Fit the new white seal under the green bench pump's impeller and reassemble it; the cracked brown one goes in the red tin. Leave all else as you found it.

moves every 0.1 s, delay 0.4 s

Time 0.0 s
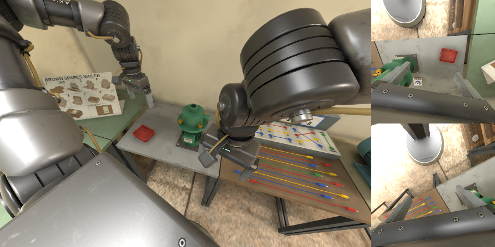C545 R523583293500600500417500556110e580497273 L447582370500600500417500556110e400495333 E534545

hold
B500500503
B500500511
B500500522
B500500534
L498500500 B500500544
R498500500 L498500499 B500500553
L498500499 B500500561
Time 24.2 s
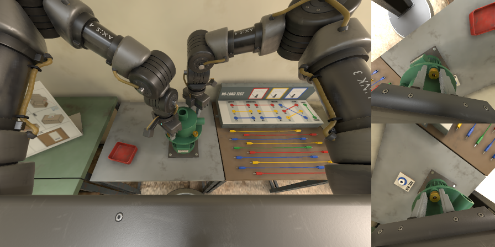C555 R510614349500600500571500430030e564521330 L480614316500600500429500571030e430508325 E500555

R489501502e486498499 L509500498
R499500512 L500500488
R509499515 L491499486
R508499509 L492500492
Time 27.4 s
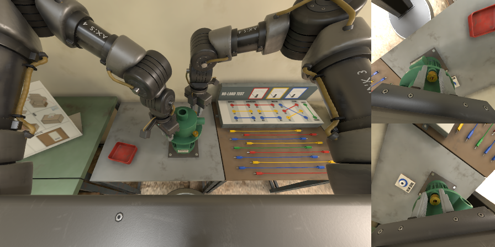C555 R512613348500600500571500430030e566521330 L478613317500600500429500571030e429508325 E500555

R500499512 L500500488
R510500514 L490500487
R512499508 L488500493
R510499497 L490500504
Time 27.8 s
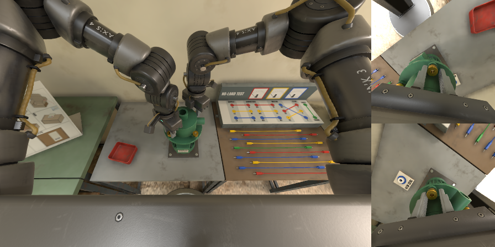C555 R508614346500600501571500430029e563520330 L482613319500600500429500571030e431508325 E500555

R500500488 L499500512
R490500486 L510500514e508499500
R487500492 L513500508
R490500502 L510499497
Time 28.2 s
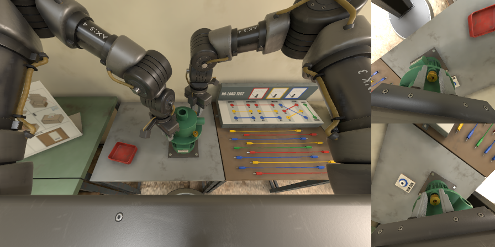C555 R511613349500600500571500430029e564520330 L478613316500600500429500571030e430508325 E500555

R499500512 L500500488
R510500514 L489500486
R512500508 L487500492
R510499497 L490500504
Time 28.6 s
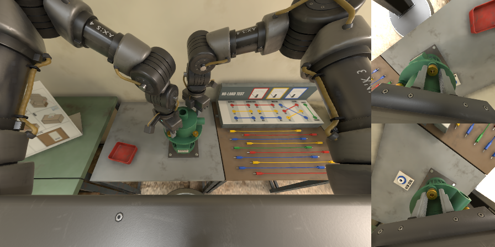C555 R507613346500600500571500430030e562521330 L483613319500600500429500571030e433508325 E500555

R500500487 L500500513
R490500485 L510500514
R487500492 L512500508
R490500503 L509500497
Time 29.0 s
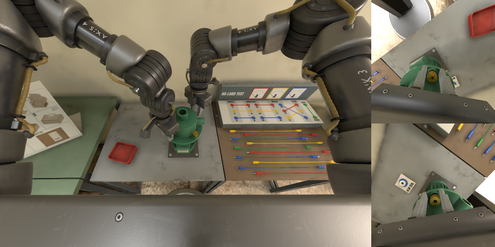C555 R511613349500600500571500430029e564521330 L478613316500600500429500571030e430507325 E500555

R499500512 L500500488
R510500514 L490499486
R512500507 L488499493
R510500497 L490500504e489498499
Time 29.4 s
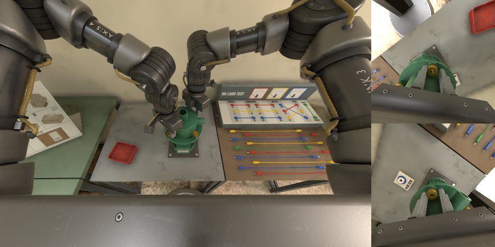C555 R508613346500600500571500430029e563521330 L482613319500600499429501571030e431509325 E500555

R500500488 L500500513e498499500
R490499486 L510499514
R486500492 L512499508
R490500503 L509500497
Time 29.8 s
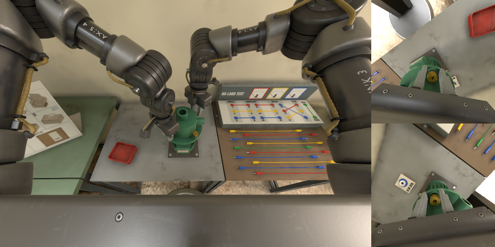C555 R511613349500600500571500430029e565521330 L479613316500600500429500571030e430508325 E500555

R500500512e495498499 L500500488
R510500514 L490500486
R512499508 L488500493
R510499496 L490500504
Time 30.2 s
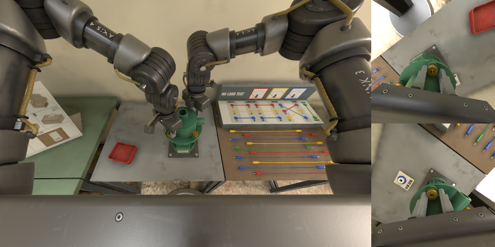C555 R507614346500600500571500430030e562521330 L483614319500600500429500571030e432508325 E500555

R500499487 L499500512
R490500486 L510500514
R487500492 L512500508
R490500502 L509499497
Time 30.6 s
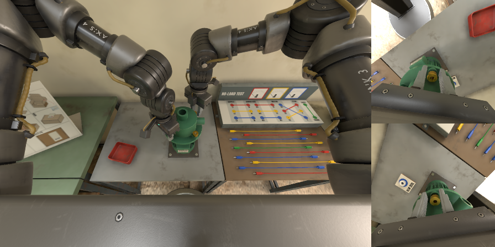C555 R511613349500600500571500430029e564520330 L479613316500600500429500571030e430508325 E500555

R499500512 L500499488
R510500514 L490500486e496495498
R513500508 L488500493
R510499497 L490500504
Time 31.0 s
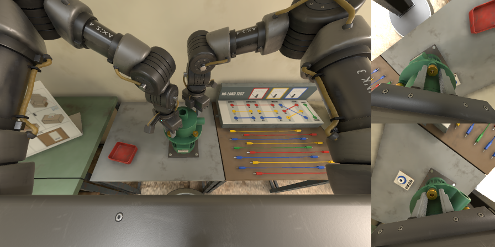C555 R507613346500600500571500430030e562521330 L482613319500600500429500571030e432509326 E500555

R500500487 L499500512
R490500486 L509500514
R487500492 L512500508
R490500502 L509500497
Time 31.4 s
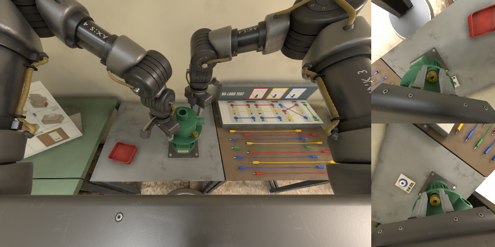C555 R511614349500600500571500430029e564521330 L479613317500600500429500571030e430508325 E500555

R499500512 L500500488
R510500515 L491499486
R512500508 L492499493
R510500496 L497500502499501500500
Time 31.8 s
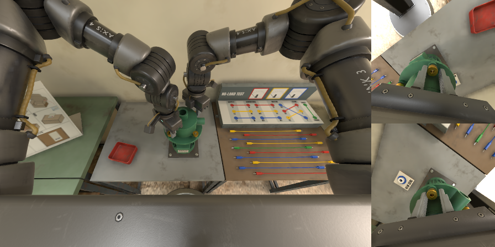C555 R508613346500600501571500430029e563521330 L482613319500600499429501571030e431509326 E500555

R500500487 L501500506500507500500
R490499486e492496499 L502500504500514500500
R487499492 L502499502500516500500
R489499502 L502499501500516500500e504496498
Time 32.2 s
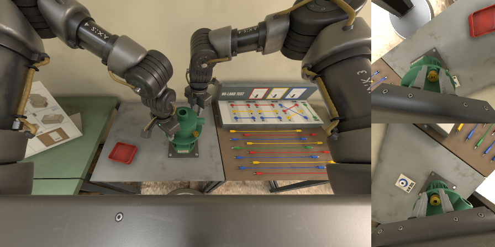C555 R511614349500600500571500430029e565521330 L480613316500600500429500571030e430508325 E500555

R500499512 L502500501500510500500
R510500515
R509500510
R503501499500501500500 L499500501500500500500
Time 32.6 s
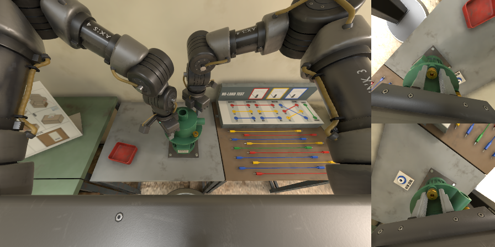C555 R508613346500600500571500430029e563520330 L480613318500600500444500583030e430508325 E500555

R499500493500505500500
R498499493501510500500
R498499496501513500500
R498501498500512500500
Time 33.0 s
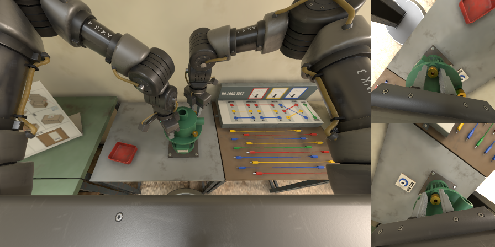C555 R510613349500600500571500430029e563520330 L481613318500600500449500586030e431507325 E500555

R498501499499507500500
hold
hold
hold
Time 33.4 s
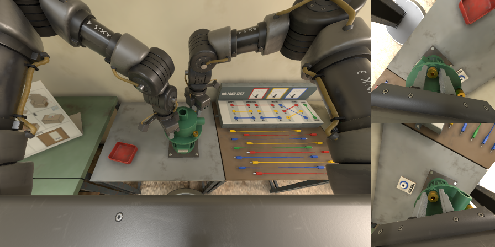C555 R509613347500600500558500419029e564522331 L481613319500600500449500586030e431507325 E500555

hold
hold
R500500500500500500470 L500500500500500500470
L500500500
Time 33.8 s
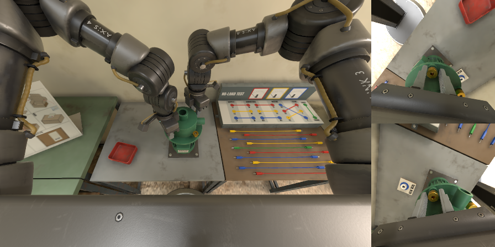C555 R509613347500600500556500417029e564522331 L481613319500600500449500586030e431507325 E500555

hold
hold
hold
hold
R500500500500489500500 L500500501501489500500
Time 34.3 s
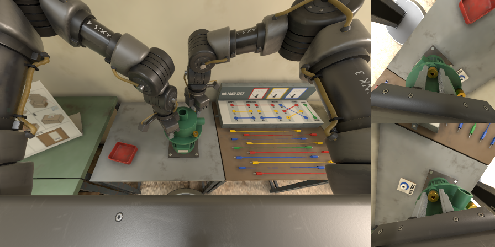C555 R509613347500600500556500417029e564522331 L481613318500600500449500586024e431507325 E500555

R500500501500468500500 L500500500500468500500
R500499501500465500500 L501499500500465500500
R500497501500481500500e497491497 L501497501500480500500
R500496500 L500496501
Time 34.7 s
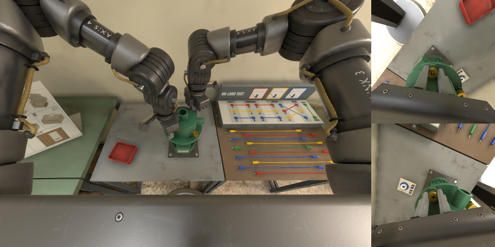C555 R509613347500600500558500418022e564522331 L481613318500600500448500585023e431508325 E500555

hold
R500499500
hold
hold
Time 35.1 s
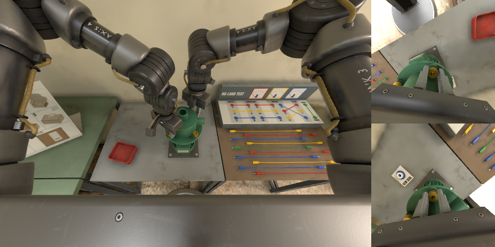C555 R509613347500600499583500444022e563519330 L481613318500600499421500561023e431509325 E500555

L500496501501500500510
L500496501501500500507
hold
hold
R500496500 L499501499500502500500
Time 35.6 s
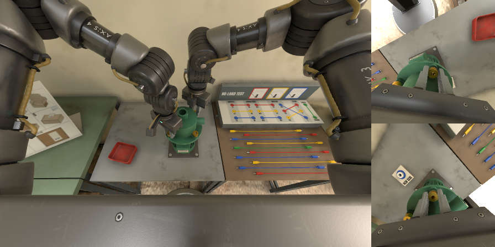C555 R509612347500600500583500444022e563518329 L481613318500600499421500561023e430508325 E500555

R500488500 L497503496500506500500
R502477502 L494504496500508500500
R506466505 L491503498500508500500
R515468513500502500500 L495501503500507500500
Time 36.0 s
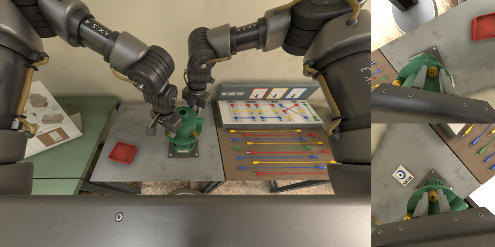C555 R509612347500600500583500444022e563518330 L481612318500600500421500561030e430508325 E500555

R526482525500505500500 L505500511
R530505530500506500500 L512500512e512499500
R528528528500507500500 L513501504e515497499
R520544520500508500500 L507501493
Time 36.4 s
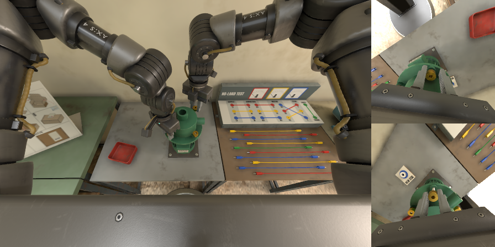C555 R510603348500600500583500444022e564512327 L479613317500600500427500568031e429509325 E500555

R509549509501507500500 L495499485
R503551502501506499500 L487499487
R500551498501505500500e495535509 L486499497
R500553499501504500500e495534507 L494499508
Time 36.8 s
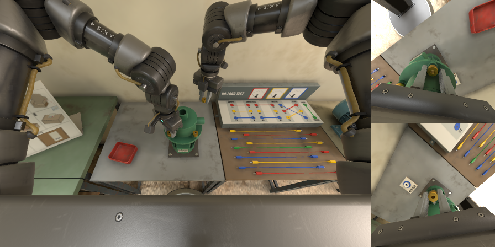C555 R522604359500600500578500437022e571514328 L482614320500600500429500571030e432508325 E500555

R500553501 L506500515
R500554501500501500500 L513500513
R500553501 L512501503
R499547500 L505500491
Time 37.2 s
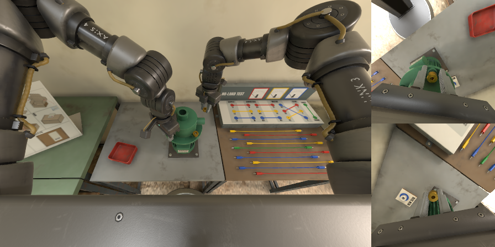C555 R524626361500600500572499430022e571530332 L479614316500600500429500571030e429508325 E500555

R499537499 L494499484
R500526499 L488499488
R500517499 L487499499
R500510499 L494500510
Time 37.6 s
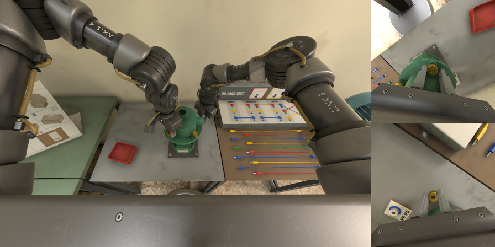C555 R524649361500600500570499429022e567546334 L482614320500600500429500571030e431509325 E500555

R500504500 L506500515
L513500512
L513500502
L505500492e511496498
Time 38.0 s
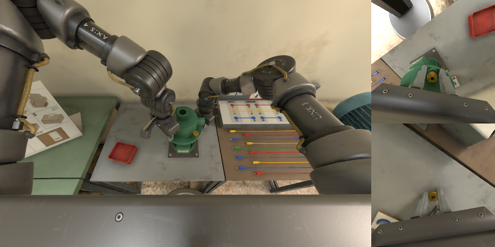C555 R524662361501600500570500429022e565556334 L478613316500600500429500571030e429508325 E500555

L494500485
L490500488
L494500498
L499500505499504500500
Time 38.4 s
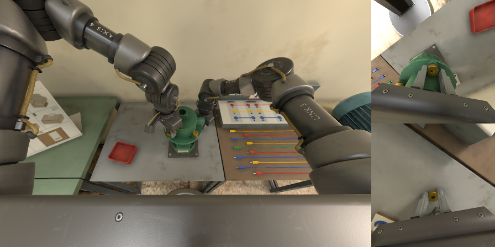C555 R524663361500600500570500429022e565557334 L482613320500600500429500571030e431509326 E500555

L502500506500510500500
L502500504500514500500
L502500503500516500500
L502500502500512500500
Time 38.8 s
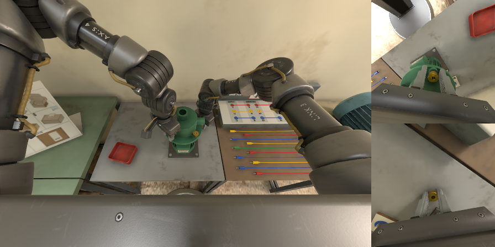C555 R524663361501600500570500429022e565557334 L480613316500600500429500571030e431508325 E500555

L501500501500506500500
hold
hold
L500499500500499500470
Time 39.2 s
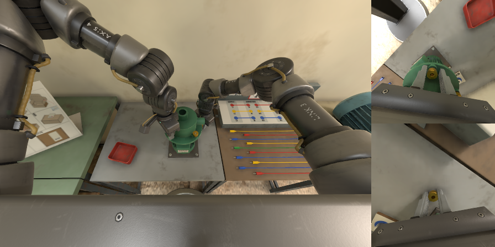C555 R524663361500600500570500429022e565557334 L480614318500600500444500583030e430509325 E500555

hold
hold
hold
hold
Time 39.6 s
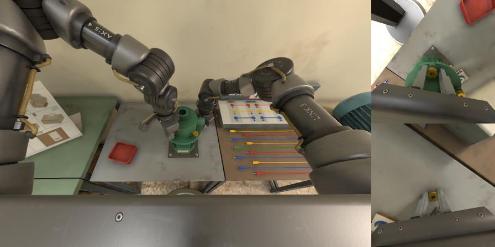C555 R524663361500600500570500429022e565557334 L481614319500600500448500585030e431509325 E500555

hold
L499500500500497500500
L499500499500479500500e502499499
L500500499500463500500
L500498499500472500500
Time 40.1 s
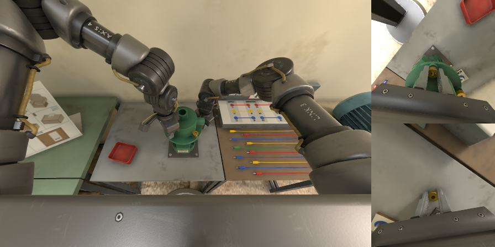C555 R524663361500600500570500429022e565557334 L481613319500600500448500585022e430509325 E500555

L500496499500489500500
hold
hold
hold
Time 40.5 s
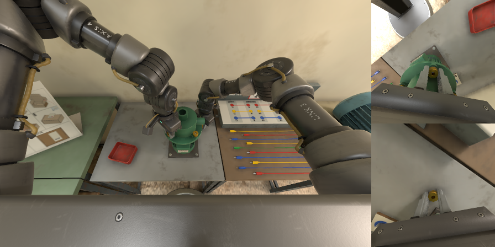C555 R524663361500600500570500429022e565557334 L481613318500600500426500567022e430508325 E500555

L499492500
L499483499
L495471497500501500500
L488464494500503500500
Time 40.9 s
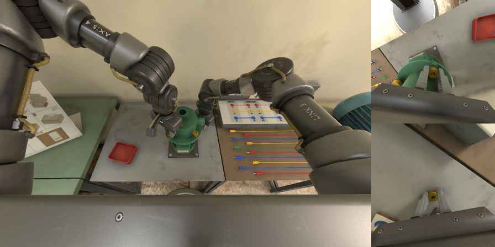C555 R524663361500600500570500429022e565557334 L481612318500600500420500560022e430508325 E500555

L473474488500507500500e472477483
L462493483500511500500
L463517485499513500500
L470535490499515501500
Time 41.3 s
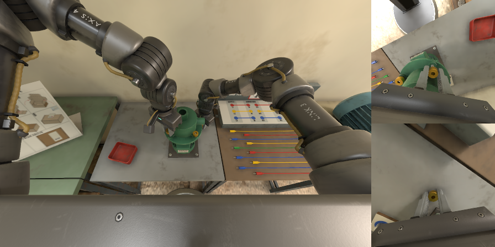C555 R524663361500600500570500429022e565557334 L480605318500600500420500560022e428503322 E500555

L482546494500514501500
L492551494500513500500
L497553495500512500500e510547521
L498552497501511500500
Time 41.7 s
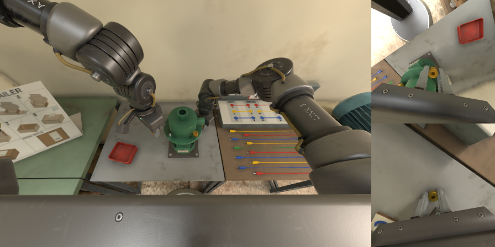C555 R524663361500600500570500429022e565557334 L467602312501600500430500571022e415499319 E500555

L499553499501507500500
L500552500500503500500
L500552500500501500500
Re500501500 L500551500e497557503
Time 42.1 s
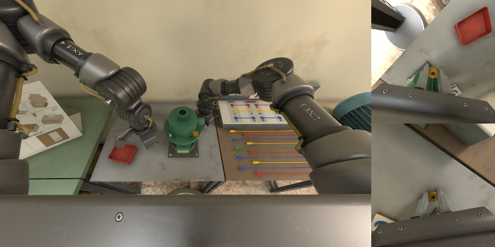C555 R524663361500600500570500429022e565557334 L461627309500600499447500585022e416524329 E500555

L500543500e494550499
L499533499
L499523500
L500515500
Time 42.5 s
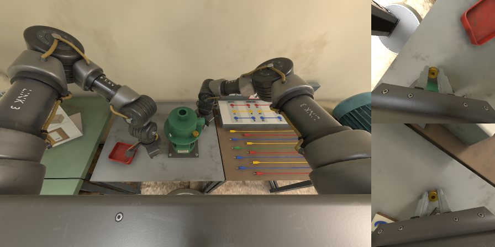C555 R524663361500600500570500429022e565557334 L461647309500600499451501587022e417541332 E500555

L501507500
hold
hold
L500501500500500500500
